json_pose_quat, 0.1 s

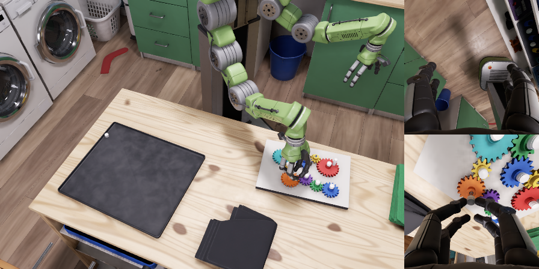R 622 -215 86, 25 -1 -97, 3 100 0, 13, tips 18 -15 147, 18 14 147, -18 11 146, -18 -10 146. L 398 350 97, 0 0 -100, 0 -100 0, 126, tips 18 74 147, 18 -74 147, -18 -74 147, -18 74 147. Base. Camera 1037 -808 1148, -55 30 -78, 52 85 -4
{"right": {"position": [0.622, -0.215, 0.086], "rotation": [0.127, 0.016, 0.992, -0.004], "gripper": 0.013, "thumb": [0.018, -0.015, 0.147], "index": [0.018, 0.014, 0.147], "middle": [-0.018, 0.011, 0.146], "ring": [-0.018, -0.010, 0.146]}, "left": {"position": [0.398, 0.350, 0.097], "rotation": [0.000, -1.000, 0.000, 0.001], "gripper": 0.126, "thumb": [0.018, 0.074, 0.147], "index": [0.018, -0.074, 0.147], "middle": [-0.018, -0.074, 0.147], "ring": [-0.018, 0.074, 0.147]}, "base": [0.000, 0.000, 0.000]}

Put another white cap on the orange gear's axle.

{"right": {"position": [0.622, -0.214, 0.081], "rotation": [0.130, 0.016, 0.991, -0.002], "gripper": 0.000, "thumb": [0.018, -0.013, 0.146], "index": [0.018, 0.011, 0.146], "ring": [-0.018, -0.011, 0.146]}}
